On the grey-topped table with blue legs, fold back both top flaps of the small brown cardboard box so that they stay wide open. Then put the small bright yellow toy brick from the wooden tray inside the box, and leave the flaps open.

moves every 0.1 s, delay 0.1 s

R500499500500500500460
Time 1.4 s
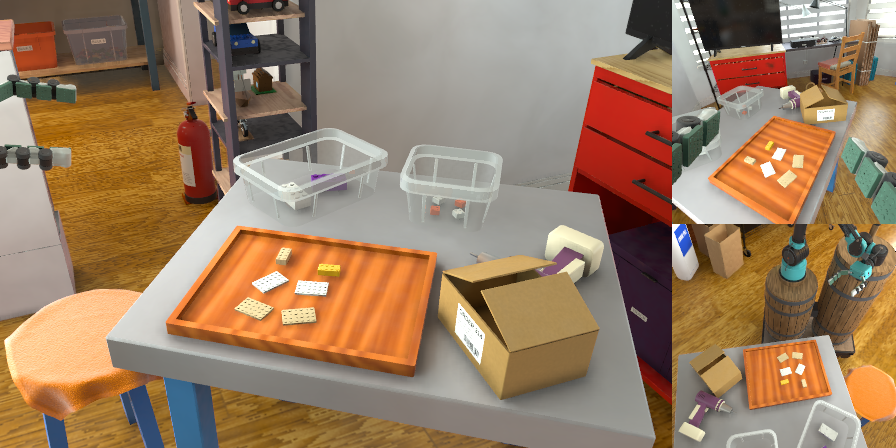C531 R420575438594521528521529407116

R505502499499500501460
R515506498498500502460
R526511498498499502460
R533515497497499503460
R539517497496499504460
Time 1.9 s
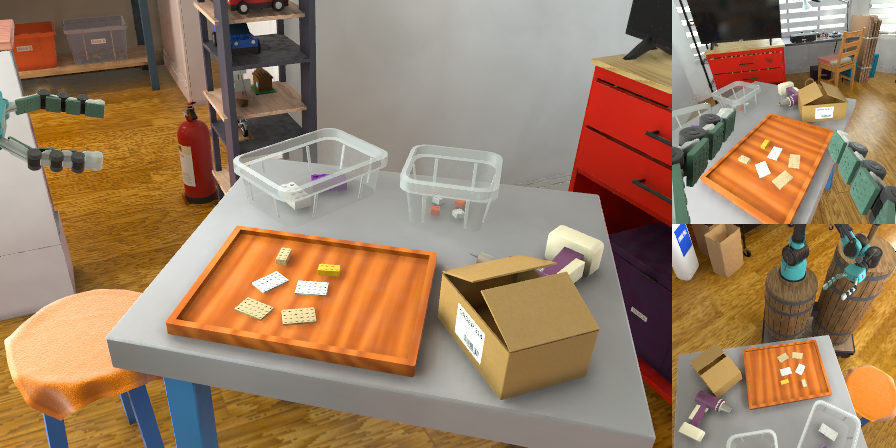C531 R430580438593525528521527406080

R544519497495499505460
R546521496495498505460
R546521496495498505460
R546520496495498505464
R547521496495498506500
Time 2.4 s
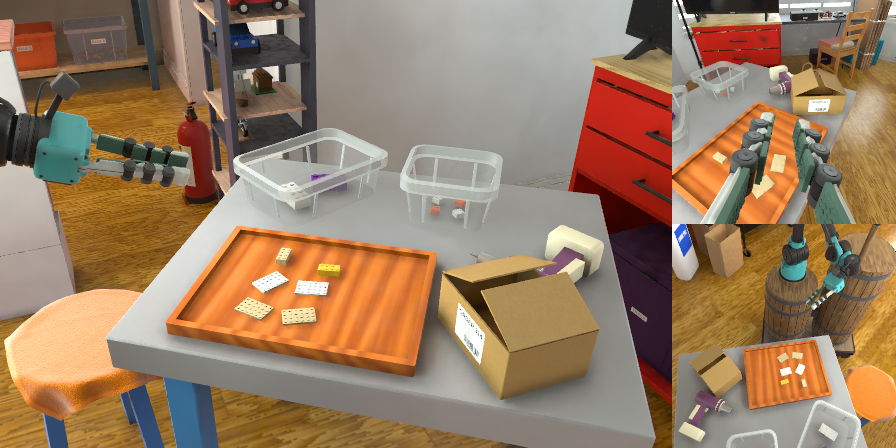C531 R455591436589536528521520404007

R547521496495498506500
R546520496495498505500
R546520496495498505500
R546521496495498505500
R546521496495498505500
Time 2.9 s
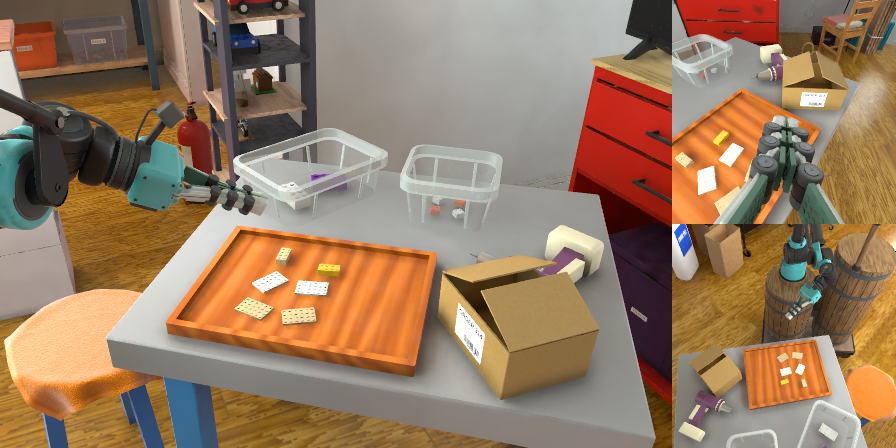C531 R481604433584547527523513404000

R546520496495498505500
R547520497495498505500
R547520497495498505500
R547520496495498505500
R546520496495498505500
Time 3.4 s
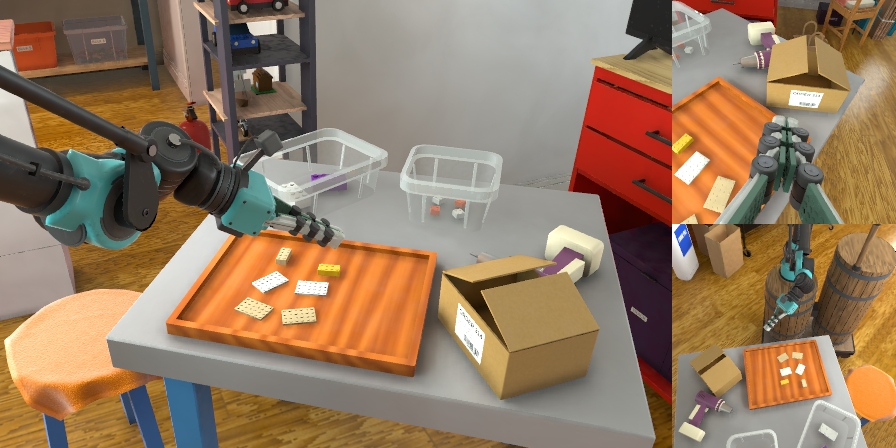C531 R507615431578558525526507404000

R546520497495498505500
R547520497495498505500
R545519496496498505500
R541518496496498504500
R534515497497498503500
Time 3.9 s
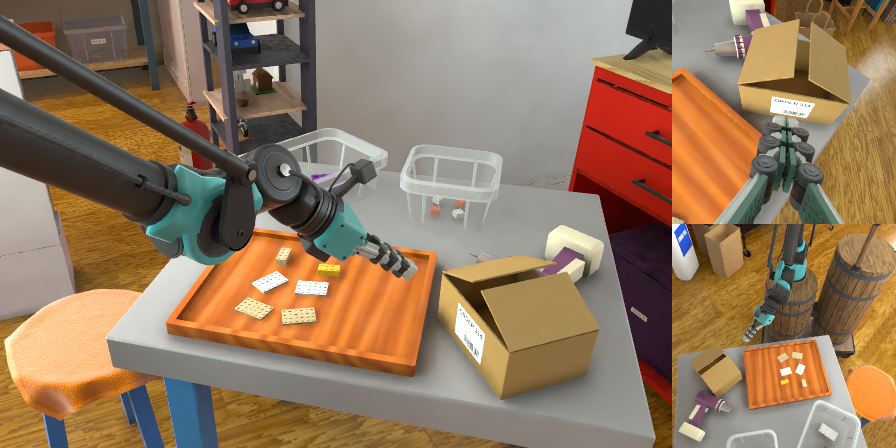C531 R532627429571567523530502405000

R526511497497498503500
R516506498
R506501499
hold
hold
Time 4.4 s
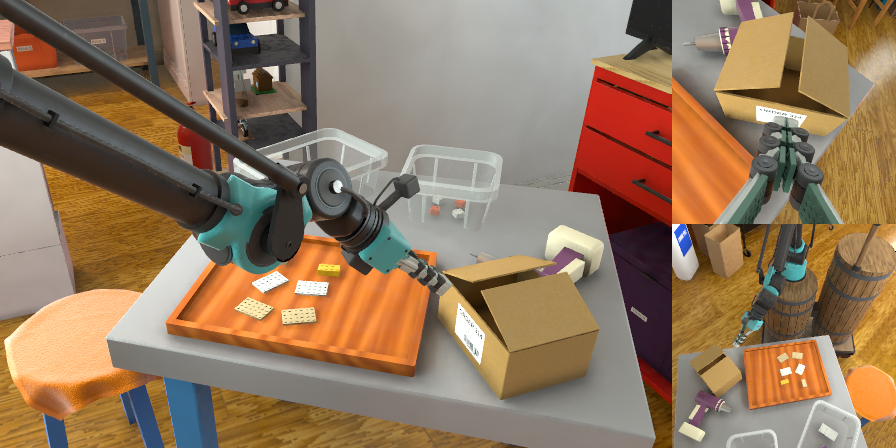C531 R540631428568569523531500405000

hold
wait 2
R498497499
hold
hold
R499498500
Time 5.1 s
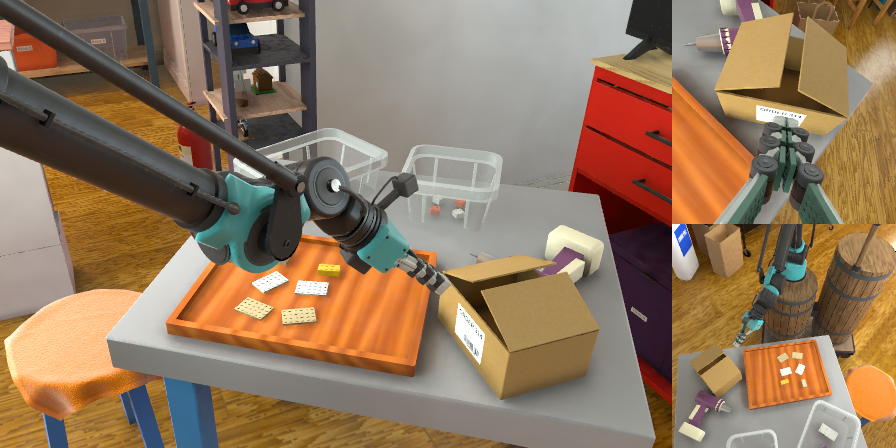C531 R540630428569569523531500405000

hold
R501499500
R507503502501500499500
R514508504501500498500
R521513506501500496500
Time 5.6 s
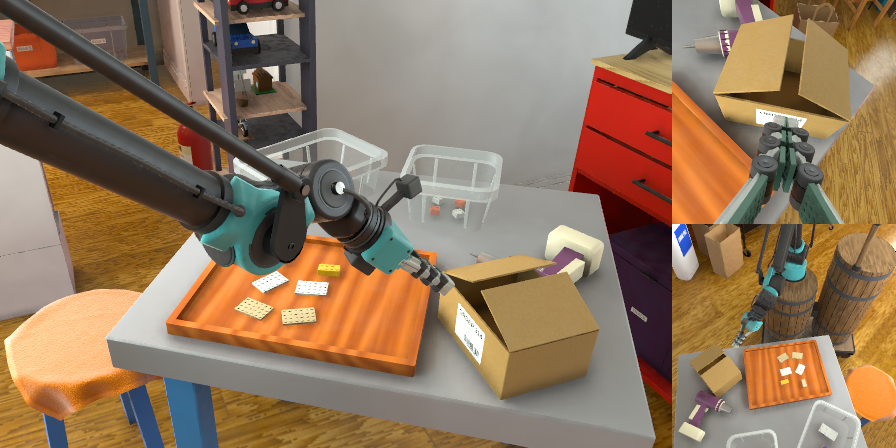C531 R543632429570568523531500405000

R525515508501500496500
R524515508501500497500
R521513507501500498500
R517512506
R515509504
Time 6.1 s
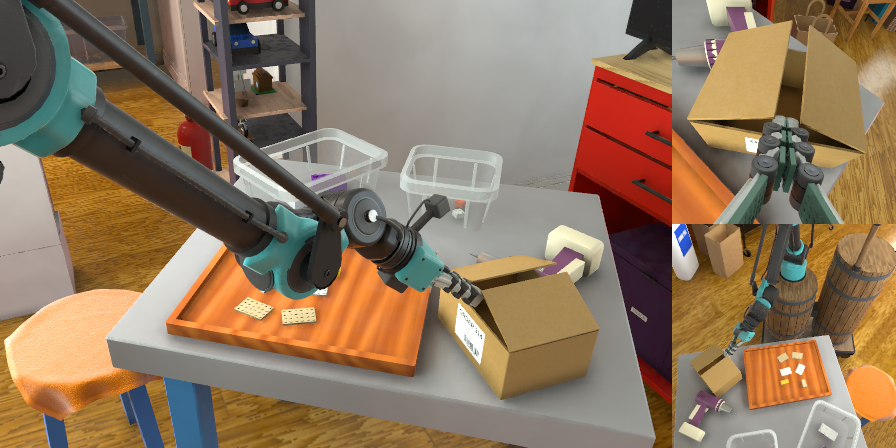C531 R556641433573564524531500405000

R511501499
R508493494500500501500
R506484488499500502500
R505480485499500502500
R504480487
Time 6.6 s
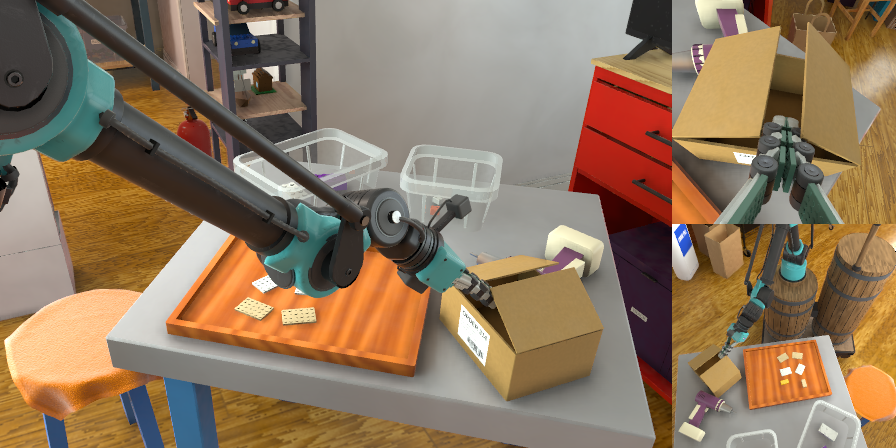C531 R560637430571566524531500405000

R505483492499500502500
R507488504499500503500
R511492512499500504500
R520497513498500504500
R526498506498500505500
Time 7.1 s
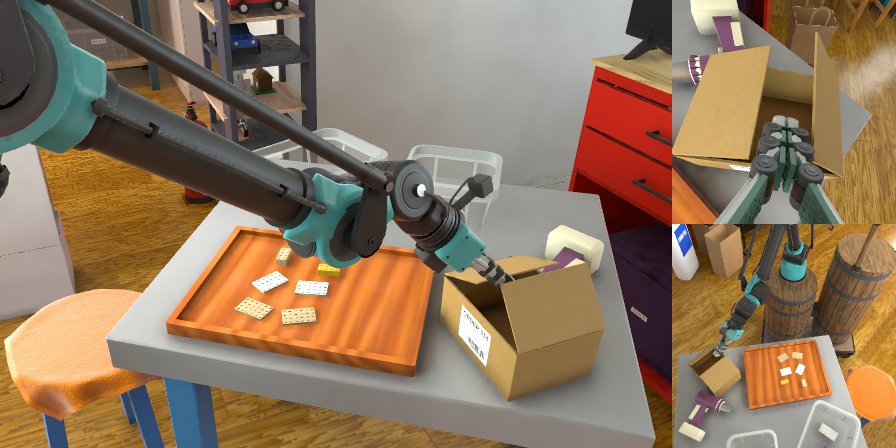C531 R567632432567571522531500405000

R524490493499500504500
R518482480499500503500
R515481469499500503500
R515485464
R513493463500500501500
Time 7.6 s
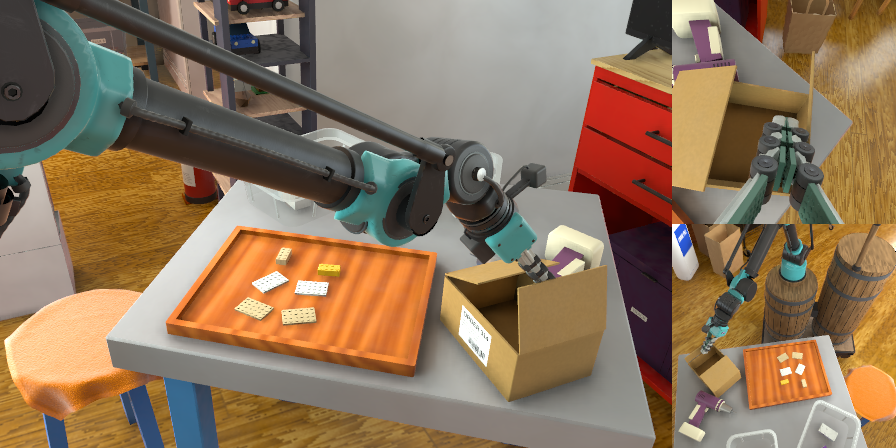C531 R578626420561576520531500405000

R511499466
R509503472
R505503480
R502501489
hold
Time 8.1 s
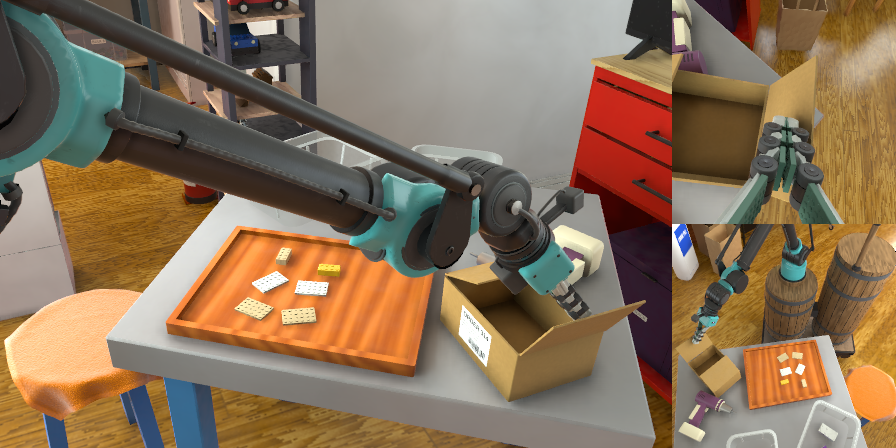C531 R582627408561577521532500405000

hold
R498498501
R495501507500499499500
R491504514501498498500
R484510524501498496500
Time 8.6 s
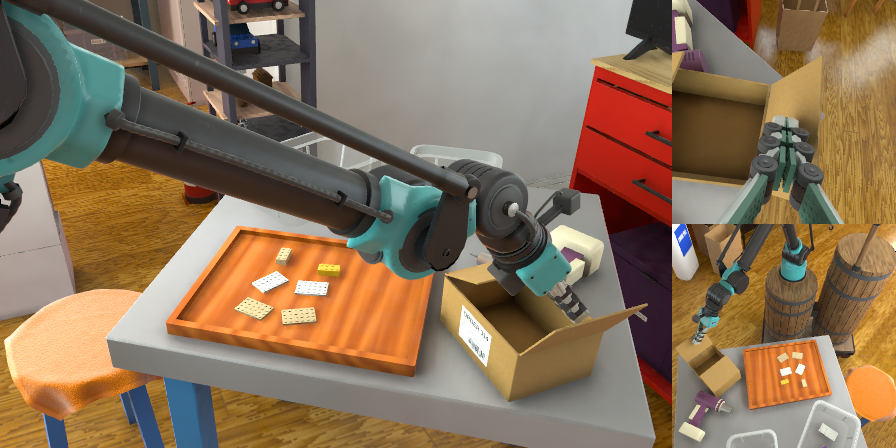C531 R580628411562576522533500406000

R477516531502498495500
R473520533503498494500
R470522530503499493500
R470521527502499494500
R472518524502499495500
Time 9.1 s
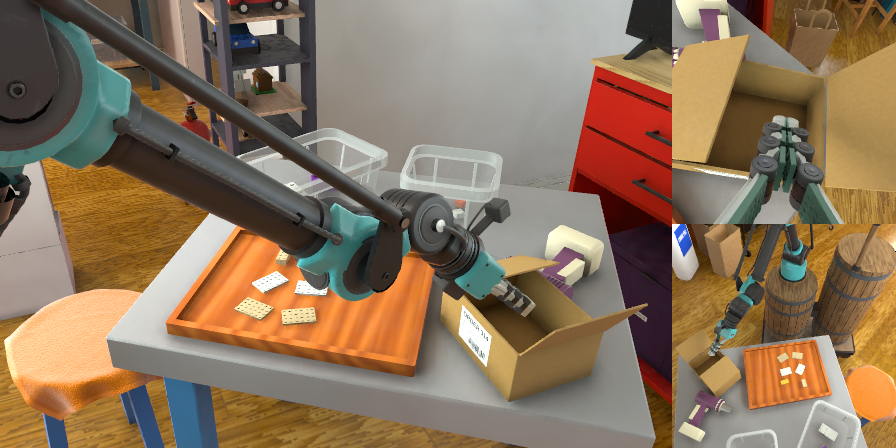C531 R566639427570567526535500406000

R479506521
R486492518
R490483517499500502500
R492480516
R495482514500500502500
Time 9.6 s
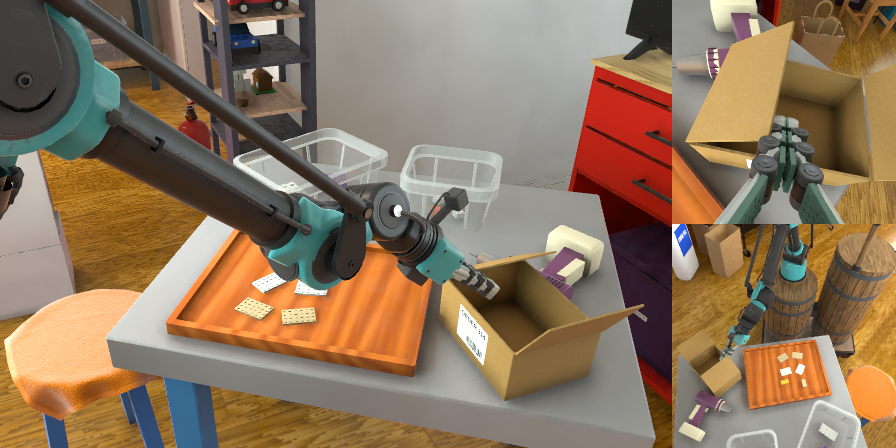C531 R559636438570566526535500406000

R499485508500500502500
R507488502499500503500
R516492498498500504500
R523497503498500504500
R523498511499500504500
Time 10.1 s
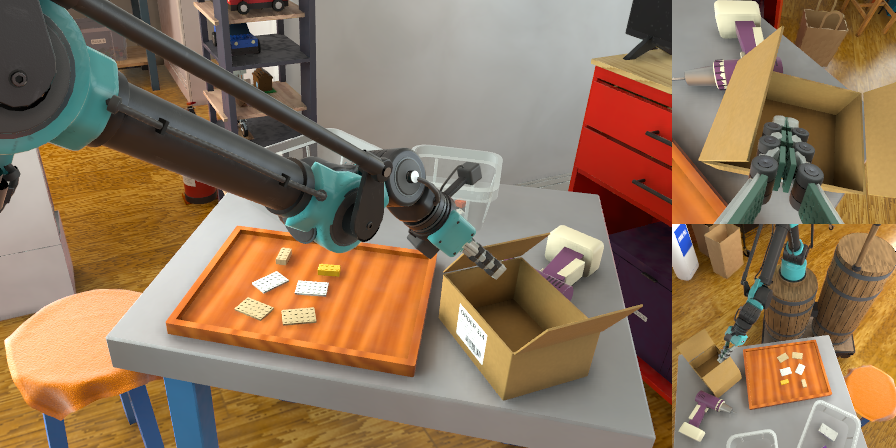C531 R565632441566571524535500406000

R513491520499500504500
R501483526499500504500
R491481532499500503500
R487485535499500502500
R486492535
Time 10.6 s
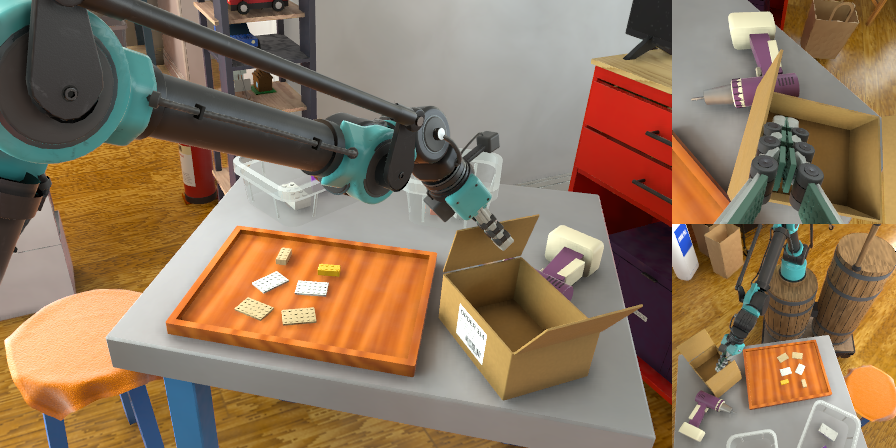C531 R566626456560577522535500406000

R486499533
R489502527
R492502519
R495501510
hold
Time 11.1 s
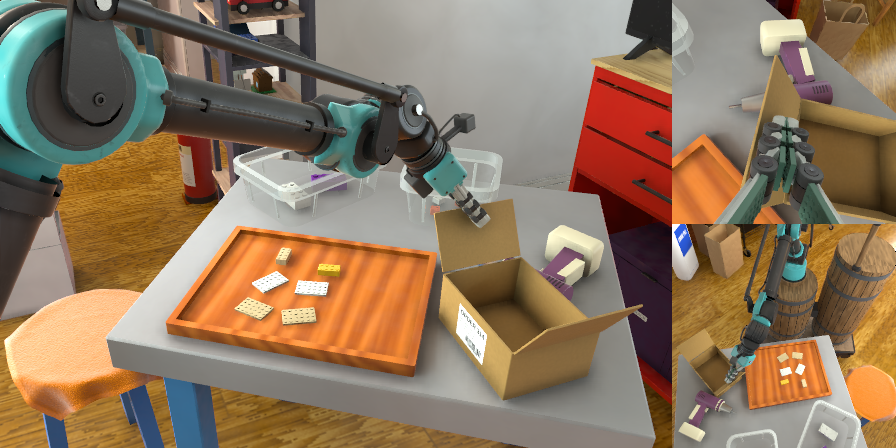C531 R562627469560576522535500406000

R499498499
hold
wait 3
R500498498
hold
hold
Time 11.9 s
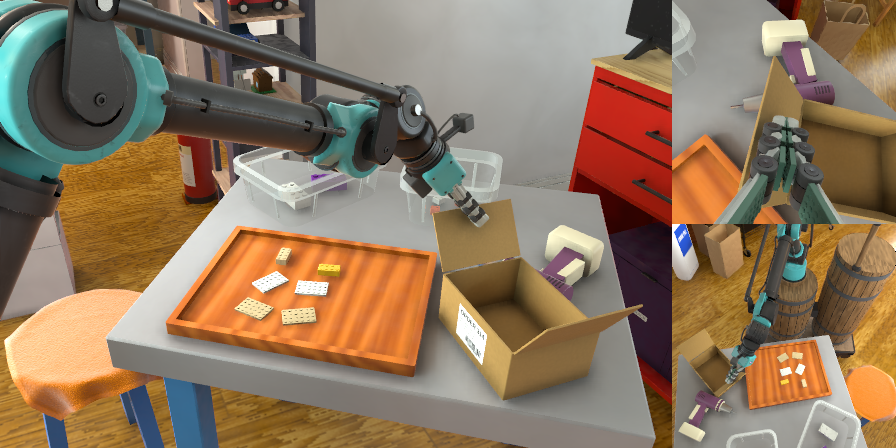C531 R562627468560576523535500406000

hold
R494493495
R488486490
R476481485500502500500
R466480484500505500500
R457485488500509500500
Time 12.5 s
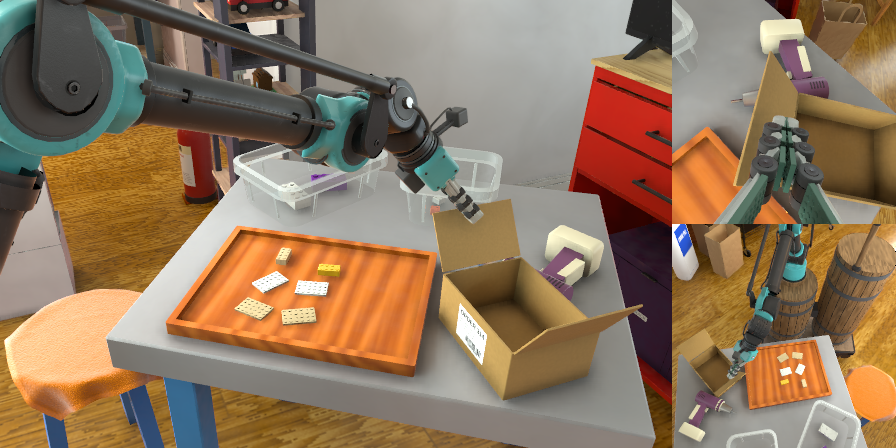C531 R554621464561576521533500406000

R452493494500512500532
R451503503499512501500
R454513512499512502500
R458520519500512502500
R460523523500511502500
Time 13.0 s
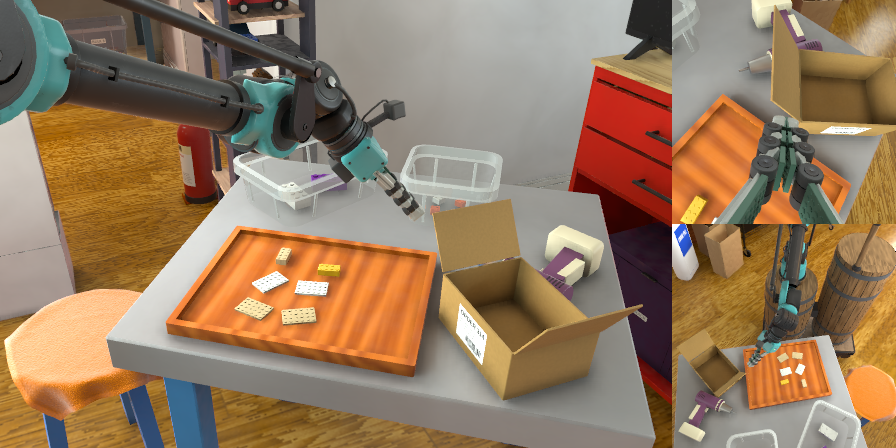C531 R530623465563577508513500401002

R462525524499511502500
R463525524500511502500
R464525524500510502500
R464526523500509502500
R465527520500507502500
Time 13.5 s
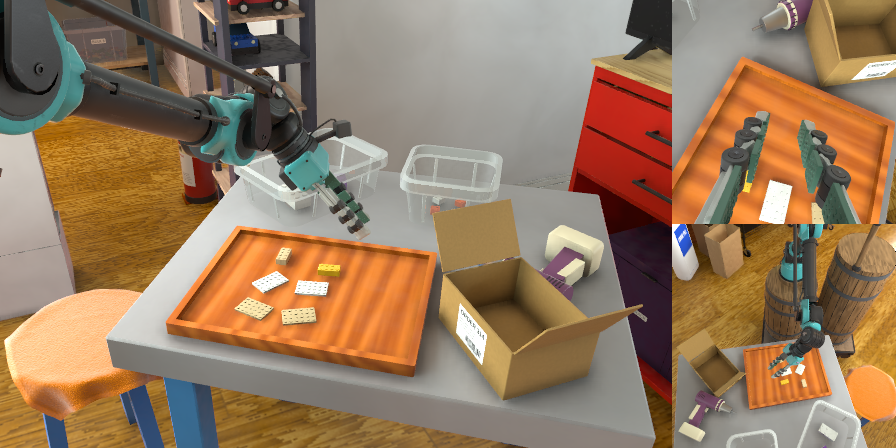C531 R510637479561579496493500400032

R467527516500505501500
R475521510500503501500
R483514505
R491507501
hold
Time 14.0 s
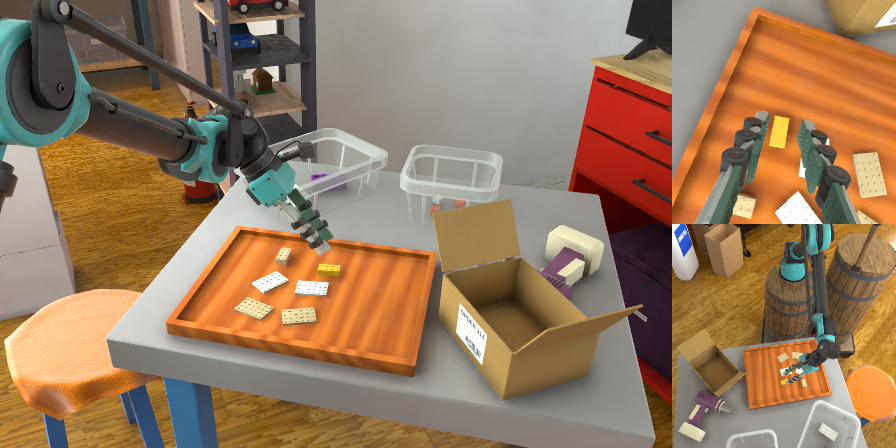C531 R497649486560580491486500401032

hold
hold
R502505499
R505512498
R507518498
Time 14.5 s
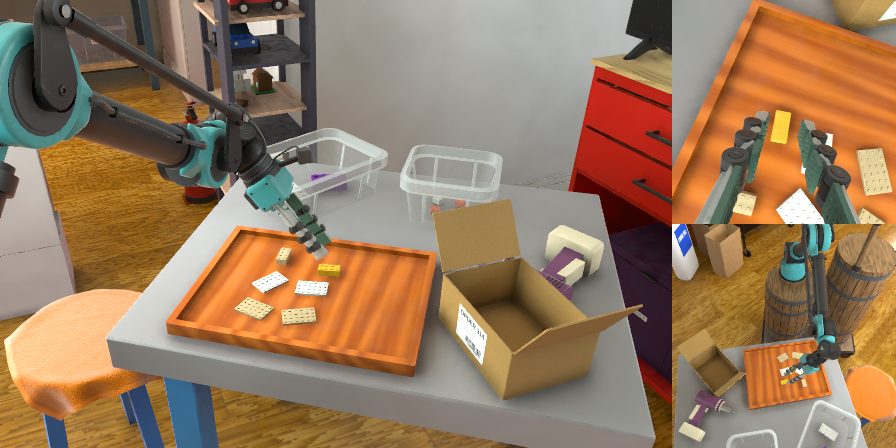C531 R498652485560580492486500401032

R507520498500499500500
R505517498
R503512499
R501506499
hold
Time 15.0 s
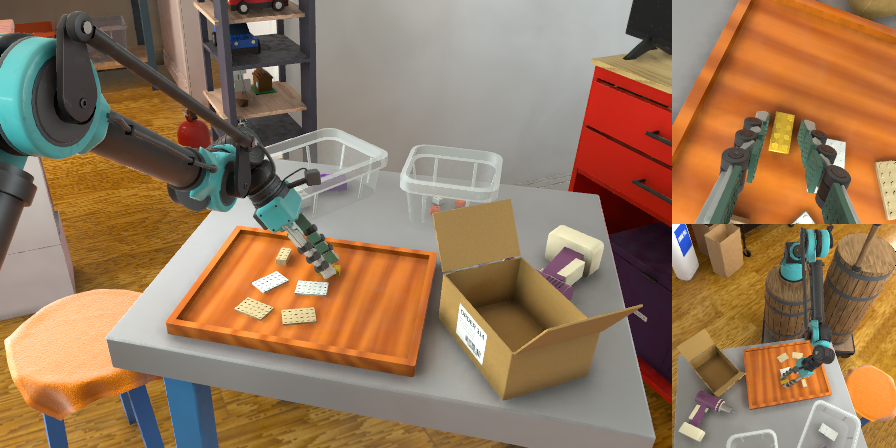C531 R500661485560580492487500401032

hold
R500498500500500500477
hold
hold
hold
hold
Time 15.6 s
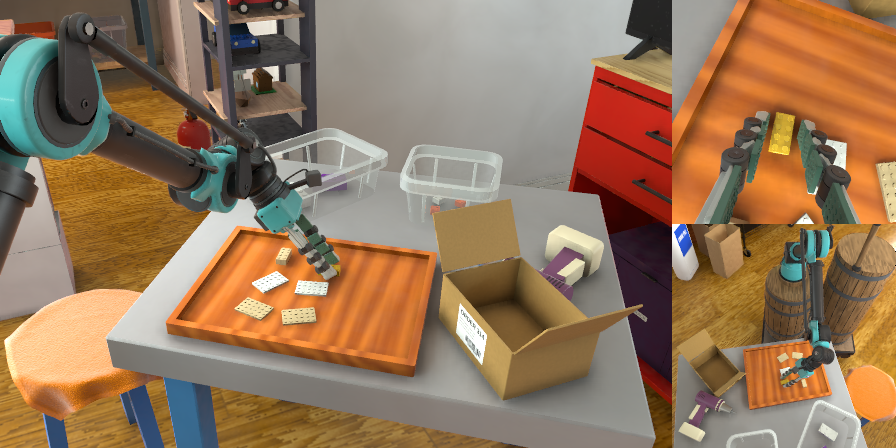C531 R501661485560580492487500401030

hold
hold
hold
hold
hold
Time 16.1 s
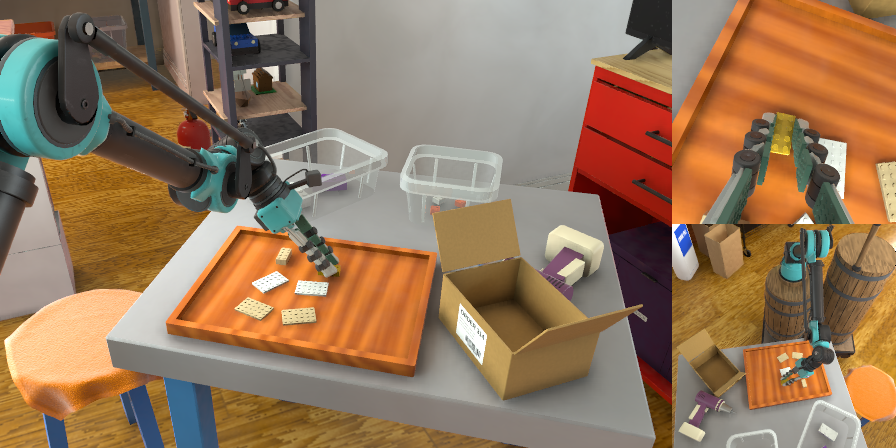C531 R501661485560580492487500401019

hold
hold
R499499500
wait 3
R500490499
R502480498
R507469493
R513463488500499500500
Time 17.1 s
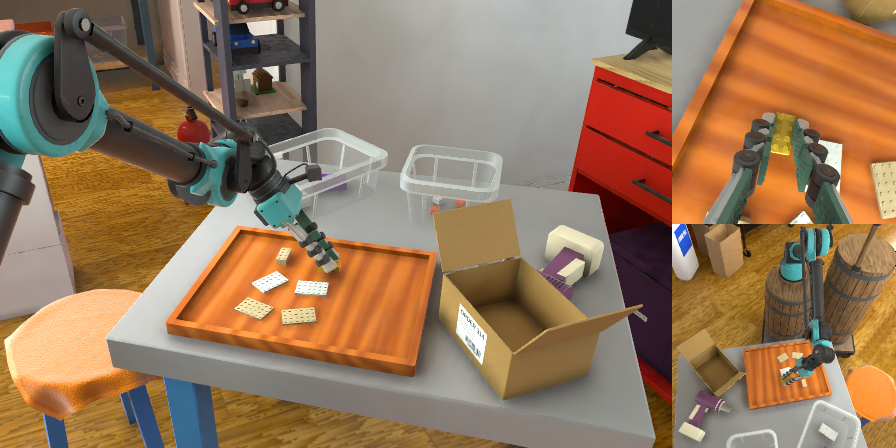C531 R501655484559580492487500401019

R520467479501496500500
R527475470501495499500
R531481464500494499500
R532484463500493499500
R533486463500493499500
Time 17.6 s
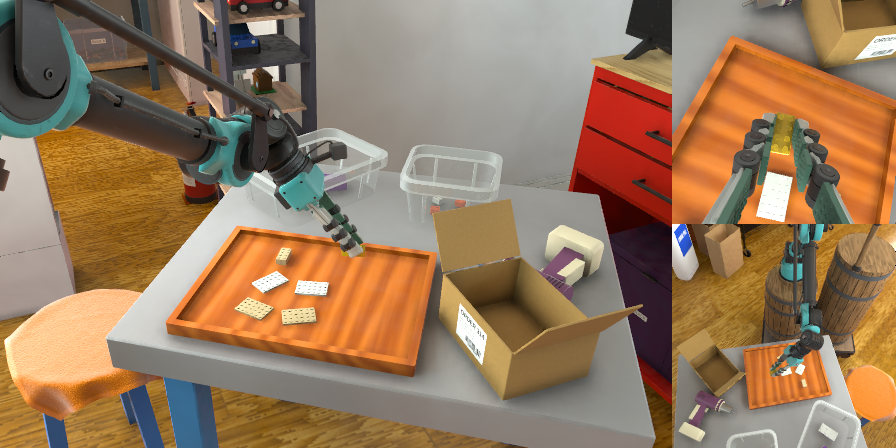C531 R515641470560580497495500400019

R533486462500494500500
R533486462500494500500
R533486463500493499500
R535488465500493499500
R538489468500493500500
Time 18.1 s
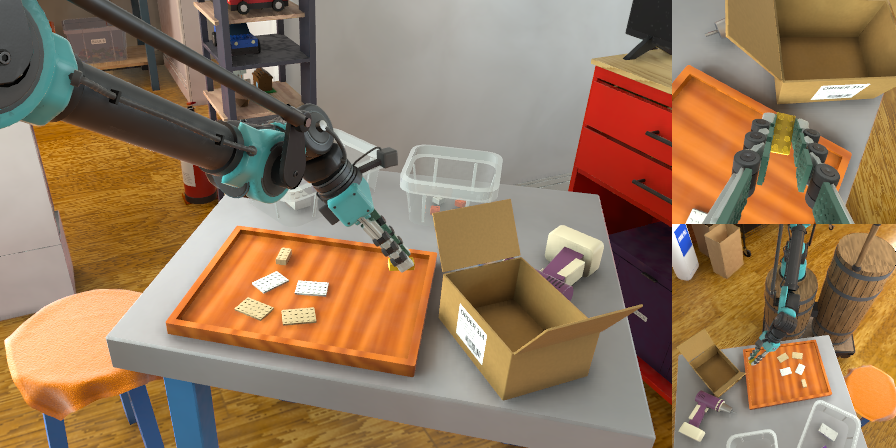C531 R533634449560580505508500400019

R543491475500493500500
R546495482499492501500
R549498490499492501500
R550501497500492501500
R549503502500492501500
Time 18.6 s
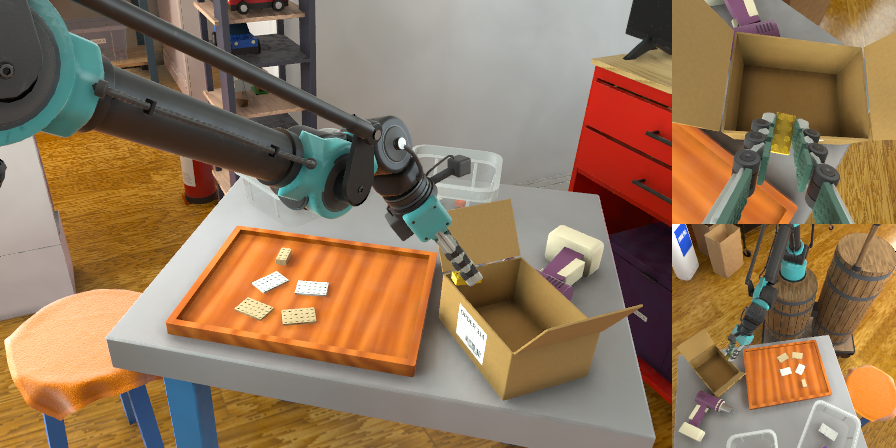C531 R558632439556582513523500403019

R546503503500493501500
R535502503500495501500
R522501502500497500500
R510499501500498500500
hold
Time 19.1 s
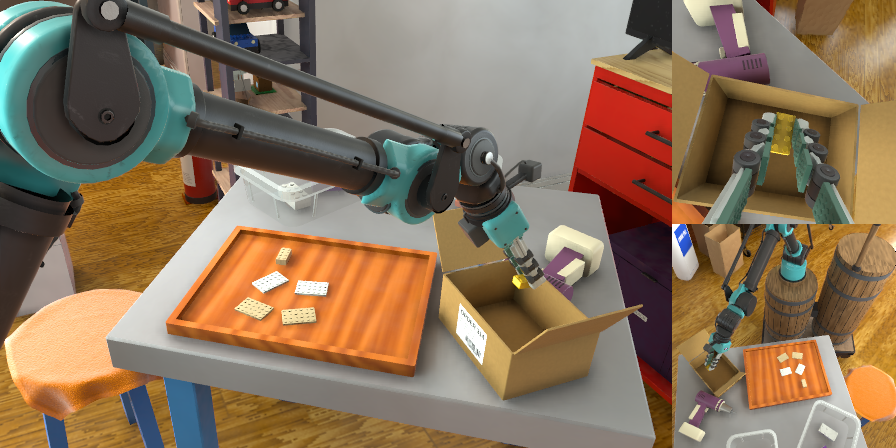C531 R578634440553583518532500405019

hold
hold
hold
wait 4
R500505501
R502514501
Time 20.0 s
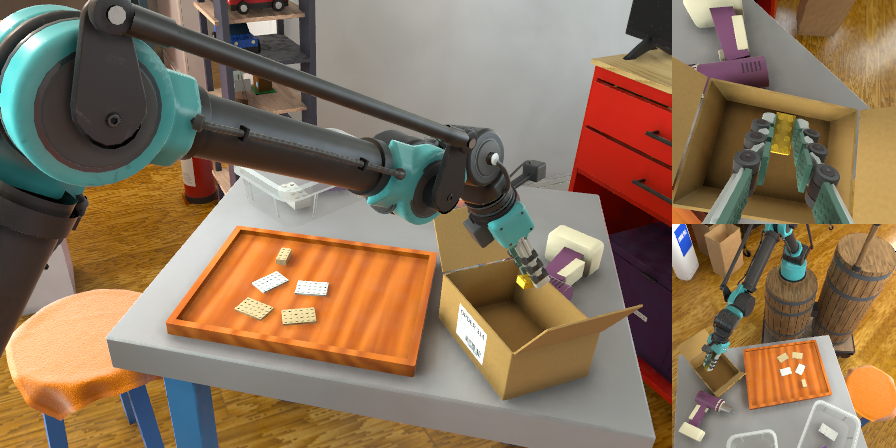C531 R578635440552583518533500406019

R504524502500500501500
R505531502499500502500
R505536502
R505535501499500501500
R503529501
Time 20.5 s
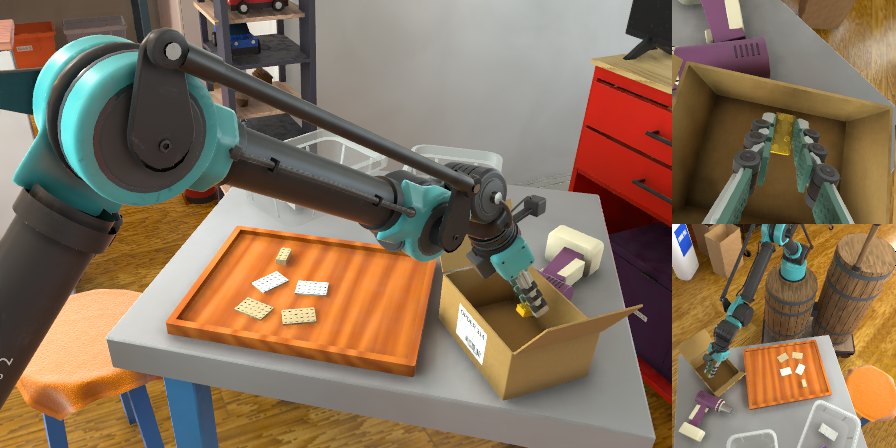C531 R581653442551584518533500406019

R501523500500501501500
R500517500
R500511500
R499505499
hold
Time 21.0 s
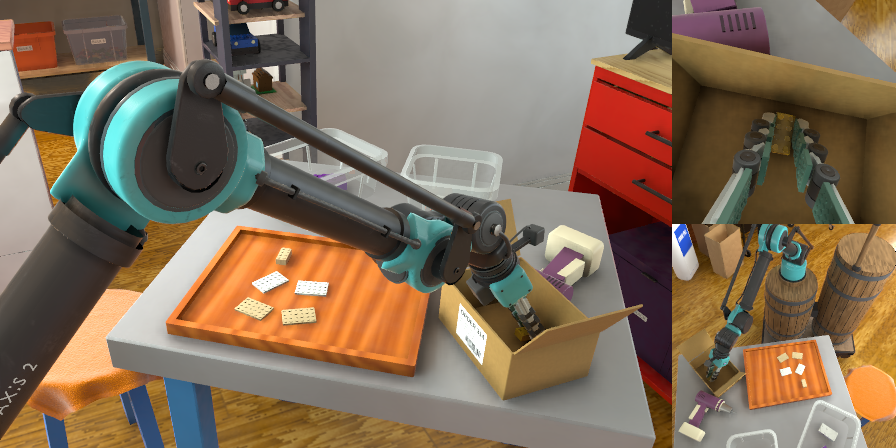C531 R581662442550585517532500405019

hold
R499498500
R499498500500500500519
hold
hold
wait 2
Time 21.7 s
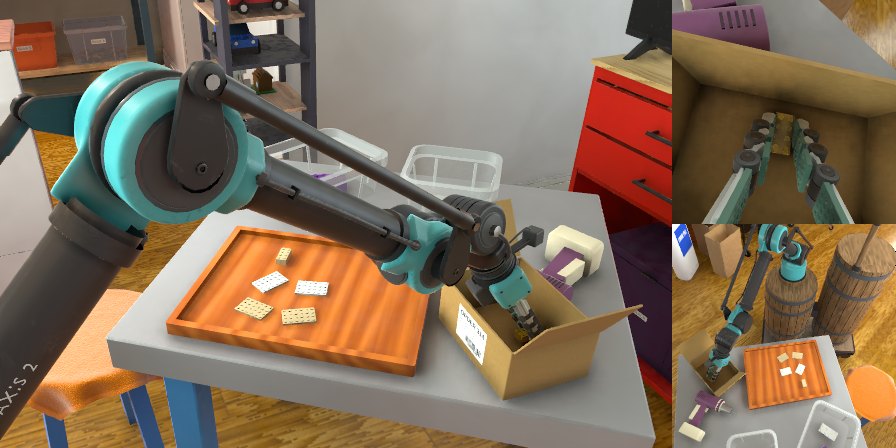C531 R581662442550585517532500405022

hold
hold
hold
R499497500
R499489500
R499478499
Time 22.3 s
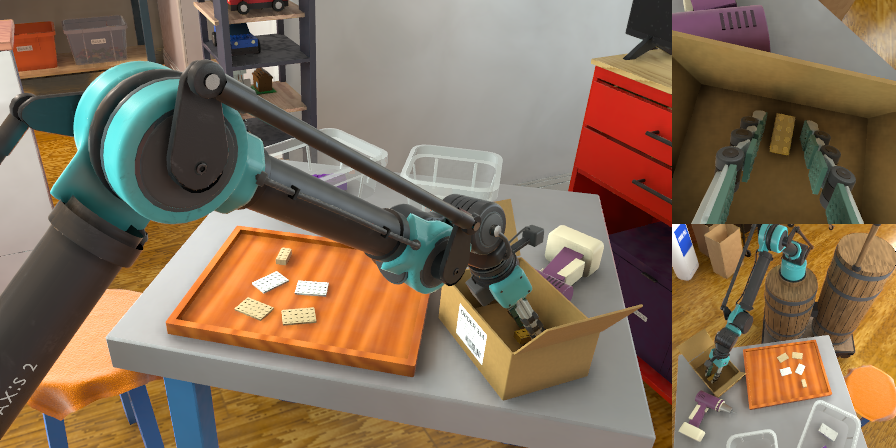C531 R581661442550585517532500405038

R498465499
R496457498
R490453496501500498500
R484452494501500496500
R476452492502499495500
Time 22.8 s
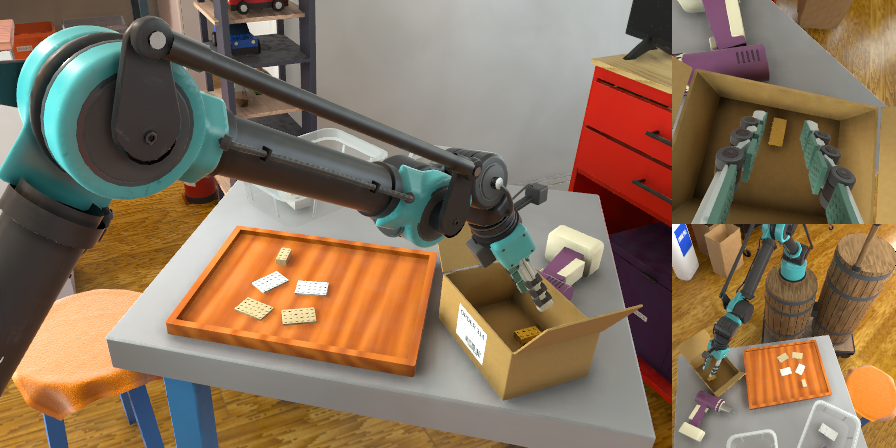C531 R578639441552583518532500405038

R471454490502500495500
R470455489502500494500
R471458489502500494500
R477467491502500495500
R484477495501500497500
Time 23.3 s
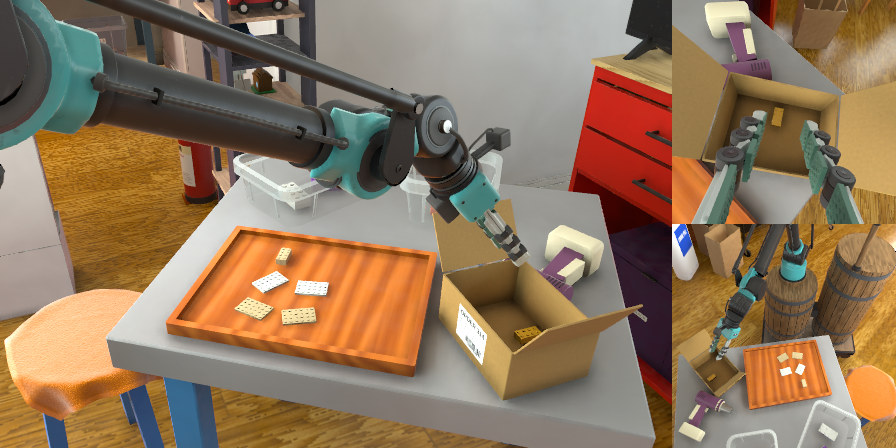C531 R563617435560577521533500405038

R492488497
hold
R500499499
hold
hold
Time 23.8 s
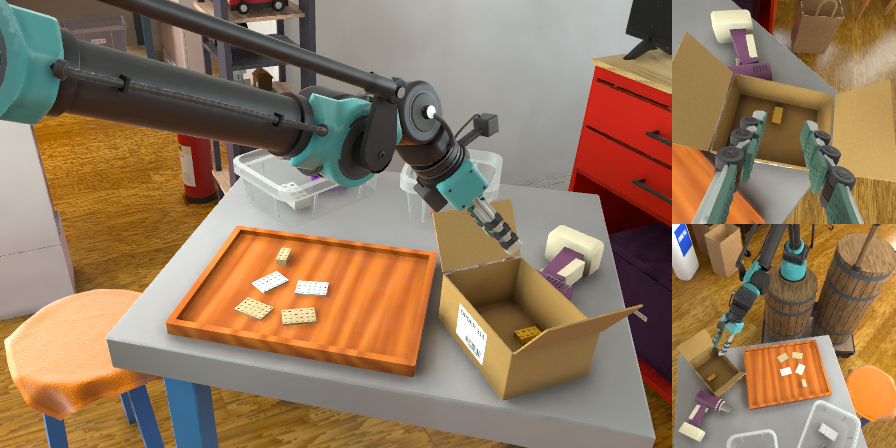C531 R561614435561577521532500405038

hold
hold
hold
hold
R499498499
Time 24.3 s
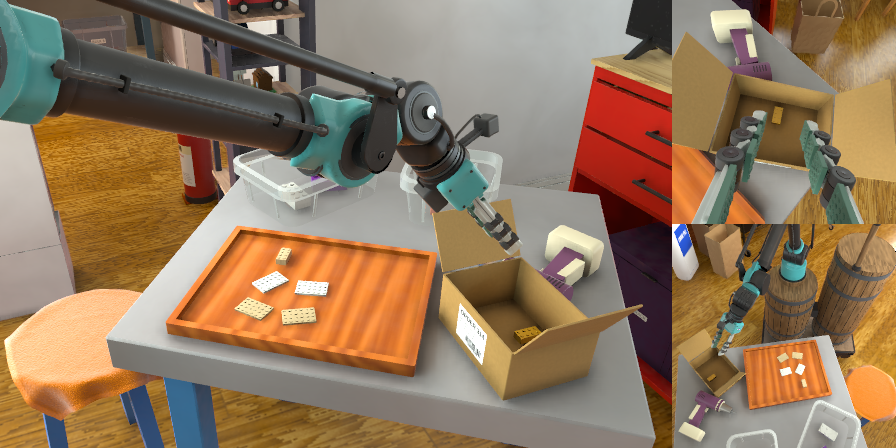C531 R561614435561577521532500405038

hold
hold
hold
hold
hold
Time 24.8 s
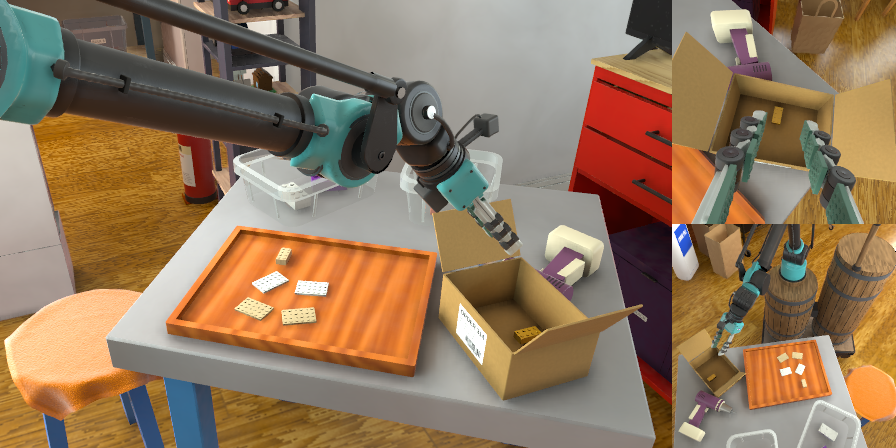C531 R561614435561577521532500405038

done
